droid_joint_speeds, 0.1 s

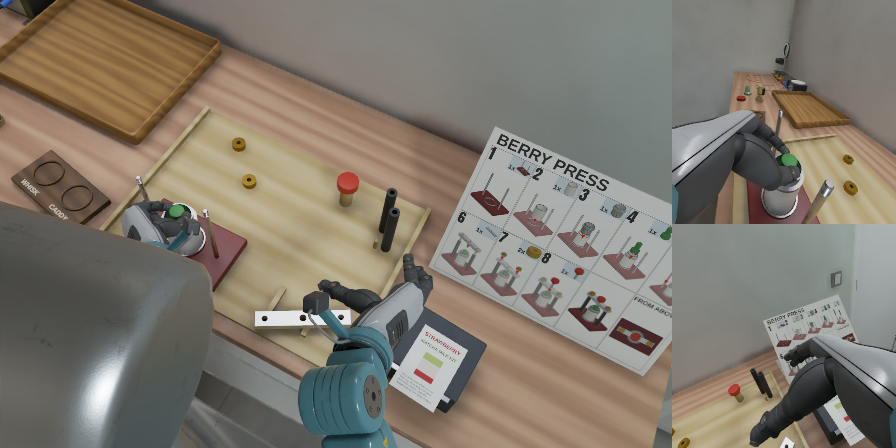R joints 5 19 -42 144 -22 -85 104, 388 -80 261, 52 61 -60, 74 -67 -3, 96, tips 15 -12 123, 21 106 124, 4 106 125. L joints -5 21 -35 121 -47 -93 142, 390 261 128, 77 2 -63, 2 -100 0, 9, tips 15 -31 124, 15 -65 125, 7 -45 62. Torso joints 447. Camera 50 -179 960, 47 21 -86, 49 -87 5

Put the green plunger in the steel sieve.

[0.00, 0.00, 0.00, 0.00, 0.00, 0.00, 0.00, 0.00, 0.000, 0.000, 0.000, 0.000, 0.000, 0.000, 0.000, 0.000, 0.000, 0.00, 0.00, 0.00, 0.00, 0.00, 0.00, 0.00, 0.88, -0.004, 0.032, 0.006, -0.003, -0.031, 0.006, 0.000, 0.000, 0.000, 0.000]
